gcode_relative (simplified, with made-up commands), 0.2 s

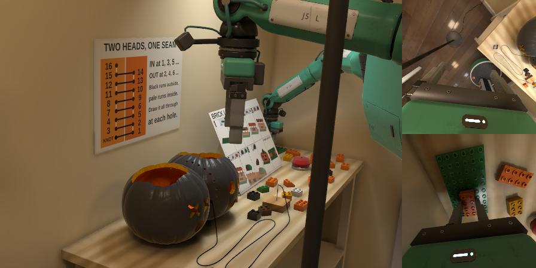R 288 -877 792, 0 0 -100, -82 57 0, 30. L 566 418 1164, 0 0 -100, 0 -100 0, 110. Base. Camera 636 1219 1345, -2 -97 -24, -100 1 5

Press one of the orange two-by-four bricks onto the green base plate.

T1 G91 G1 X-0.3 Y0.9 Z-8.5 A0.0 B0.0 C0.0 S0.8
T2 G91 G1 X-0.3 Y1.3 Z-0.3
